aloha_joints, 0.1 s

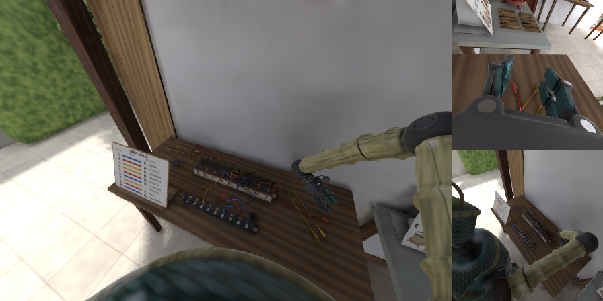R joints 105 12 26 89 -72 -92 -8, 689 -299 148, -36 -78 -50, -91 42 1, 60. Torso joints 807. Base. Head 23 42. Camera 128 32 863, 69 29 -67, 39 -92 0
[1.837, 0.205, 0.449, 1.548, -1.254, -1.603, -0.143, 0.53, 0.807, 0.000, 0.000, 0.000, 0.399, 0.727]

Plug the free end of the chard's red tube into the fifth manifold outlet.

[1.783, 0.143, 0.396, 1.574, -1.400, -1.567, -0.147, 0.53, 0.808, 0.000, 0.000, 0.000, 0.399, 0.727]
